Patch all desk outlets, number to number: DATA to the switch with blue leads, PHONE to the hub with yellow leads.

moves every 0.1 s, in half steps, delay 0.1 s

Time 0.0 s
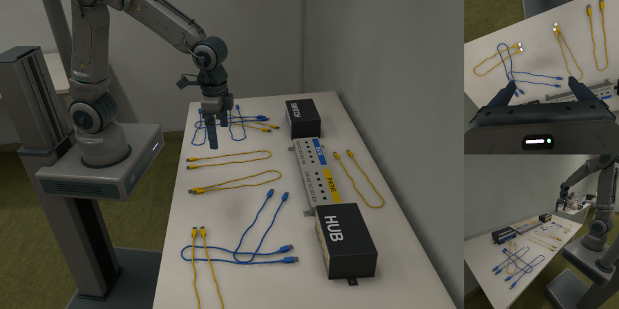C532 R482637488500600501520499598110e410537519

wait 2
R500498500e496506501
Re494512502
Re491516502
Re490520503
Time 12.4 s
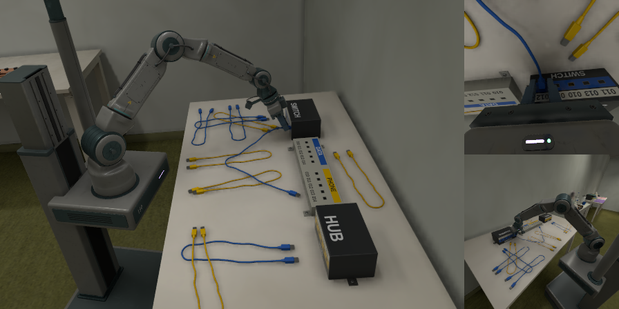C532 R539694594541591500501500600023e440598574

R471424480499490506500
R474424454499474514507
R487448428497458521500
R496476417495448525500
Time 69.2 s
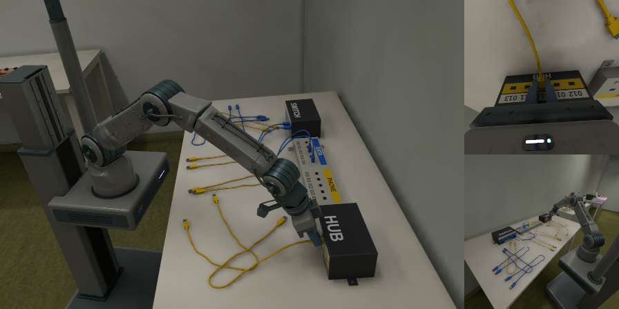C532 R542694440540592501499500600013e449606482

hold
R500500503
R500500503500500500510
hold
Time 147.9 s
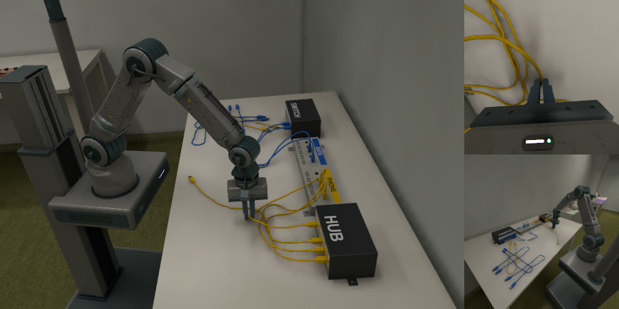C532 R498703476500600500400500498022e438584503

hold
R502502499
R502486499
R501466502
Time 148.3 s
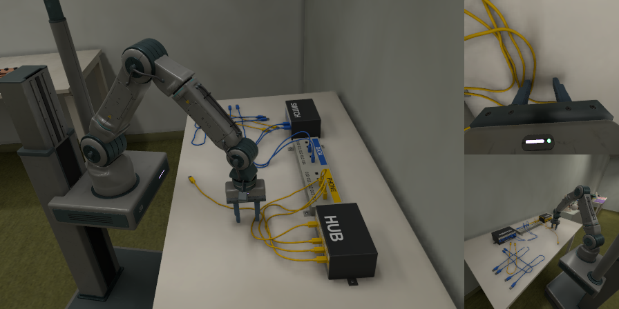C532 R497703475500600500400500498046e438584502

R501440502
R500430500
R500452500
hold
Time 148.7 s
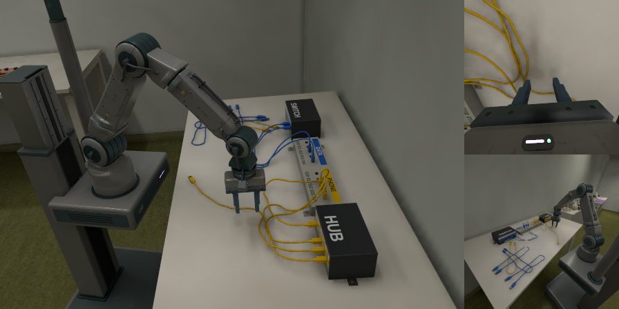C532 R497692475500600500400500498046e433580505

hold
hold
R484490518493522501484
R467482538486546502500
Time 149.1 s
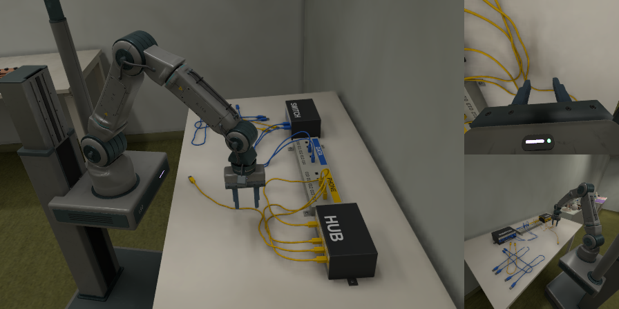C532 R497690475500600500400500498046e432579505

R460482549481556503500
R462490545483558504500
R464494541482560507500
R464496541484560508500
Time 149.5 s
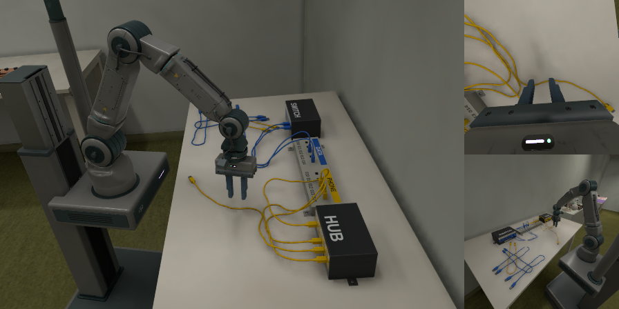C532 R490687484496599489406500535030e427574516

R468498540485560510500
R468500537487560513500
R470500536489560515500
R470500536489558515500
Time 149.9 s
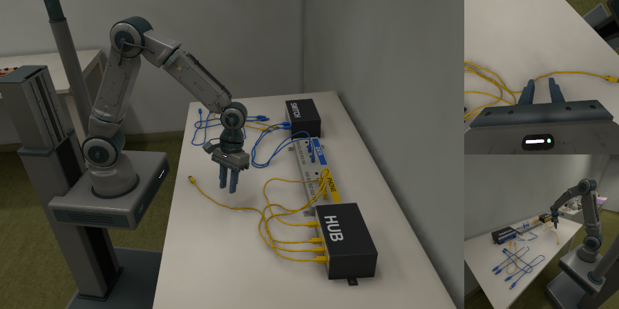C532 R482687493481597483431500572030e427574524

R470500536490558516500
R470500536493560519500e525514521
R470500536495560519500
R470502536497558518500
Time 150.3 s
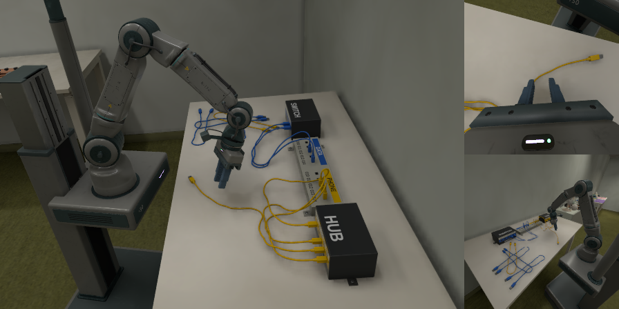C532 R475686501463592488469500595030e432576528

R468500534498558517500
R470500536501560517500
R468500537504560517500
R468500537505558519500
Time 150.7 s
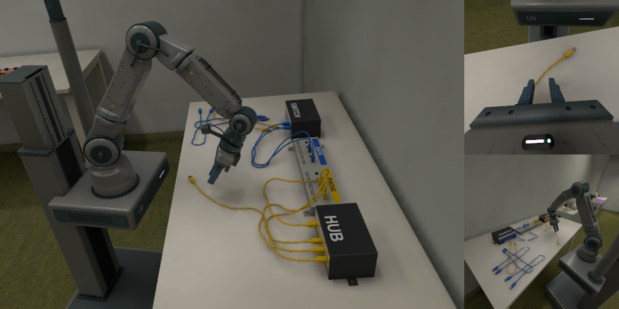C532 R469687508449586506513500599030e435579529

R467502538508558519500
R467504538510558518500
R465504539511558514500
R463506543513560513500
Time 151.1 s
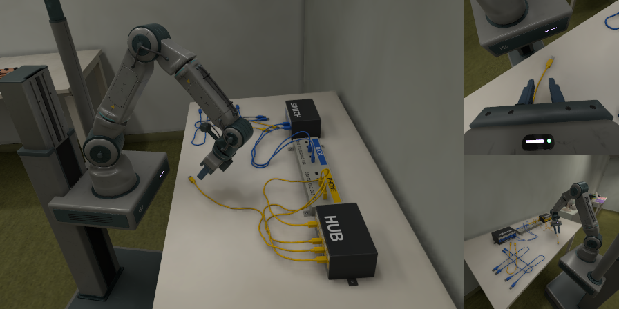C532 R462687517447577534554500584030e437580526

R460512546513558513500
R460520546513554510500
R467524538509536505500
R476522528505516503500
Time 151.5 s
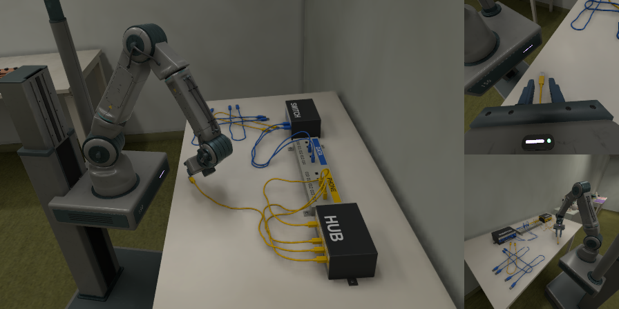C532 R453690526461569561584500554030e434578522

R487514516
hold
hold
hold
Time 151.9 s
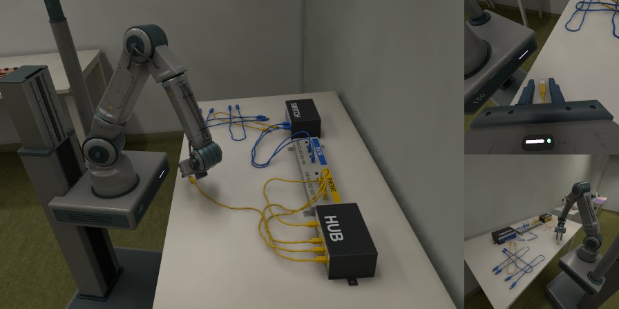C532 R450693530464567566588500548030e435579522

hold
hold
R502522499499500498500e519512505
R503540500499502498500
R501540502
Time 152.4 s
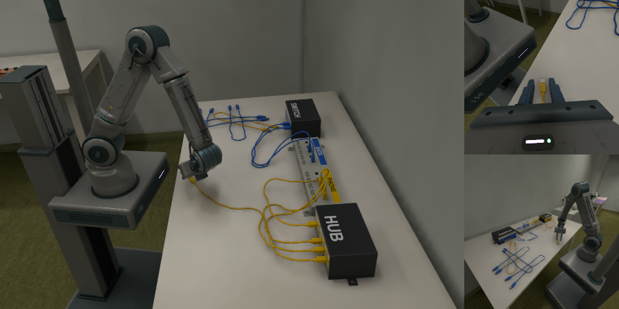C532 R450696530465567565588500548030e436580522

R500530500
R500520500
R502512499
hold
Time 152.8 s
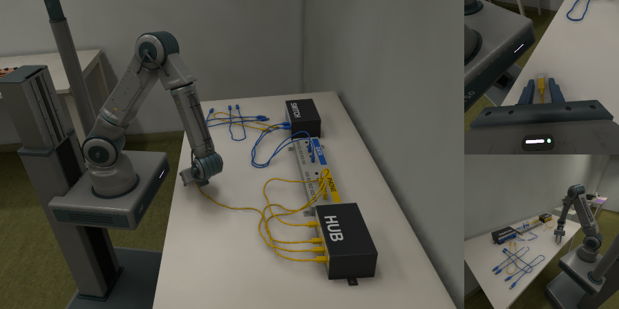C532 R450702530465567565588500547030e442584522

R500500500500500500470
hold
hold
hold
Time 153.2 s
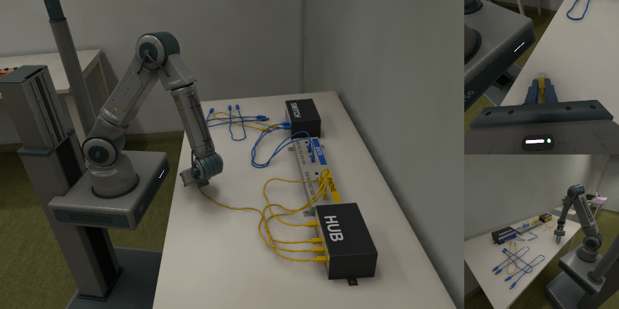C532 R450702530465567565588500547013e443584521

R502496499
R513470497497498500500
R529440494495496497500
R552418491485488492500
R574410486474480485500
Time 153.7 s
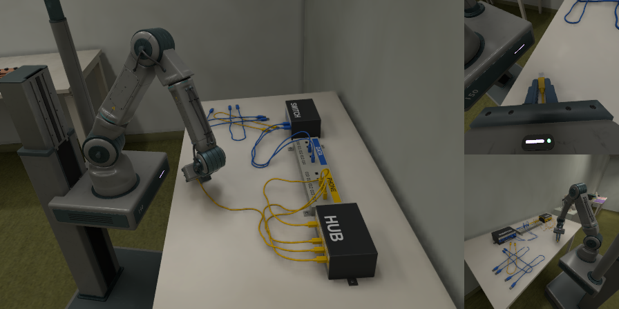C532 R453696529465569564588500548013e438580523

R597422485469474479500
R610440482467472476500
R620458481467470473500
R621468483466468468500
